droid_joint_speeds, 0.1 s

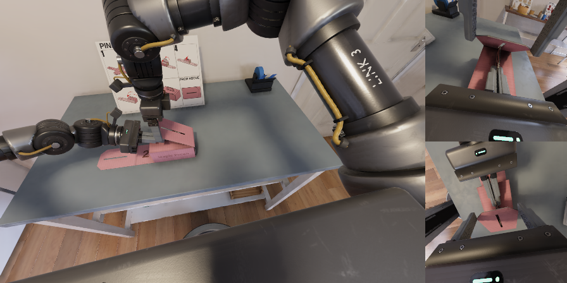R joints 118 -9 -106 86 -65 29 -78, 479 86 151, 0 11 -99, 100 -5 0, 91. L joints 84 51 -107 110 -10 28 66, 480 98 85, -5 -94 -33, -100 5 0, 2. Torso joints 681. Camera 122 -15 508, 58 -13 -80, -21 -98 0

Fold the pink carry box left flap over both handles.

[-0.10, -0.04, -0.02, -0.04, 0.06, -0.09, 0.01, 0.29, 0.00, 0.00, 0.00, 0.00, 0.00, 0.01, 0.00, 0.99, 0.000]
